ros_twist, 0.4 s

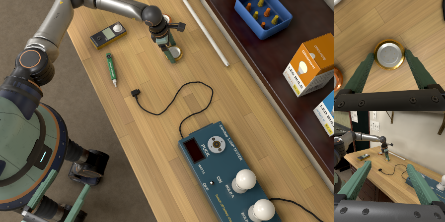R 334 -74 348, 9 98 -16, 100 -8 3, 80. L 397 557 17, 31 10 -95, 28 -96 0, 70. Camera 602 -160 1167, -12 38 -92, 95 31 1

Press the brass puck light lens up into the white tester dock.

right_twist: {linear: {x: 0.000, y: 0.000, z: 0.000}, angular: {x: 0.00, y: 0.00, z: 0.00}}
right_gripper: {position: 0.080}
left_twist: {linear: {x: 0.011, y: -0.014, z: 0.058}, angular: {x: 0.00, y: 0.00, z: -0.04}}
left_gripper: {position: 0.061}
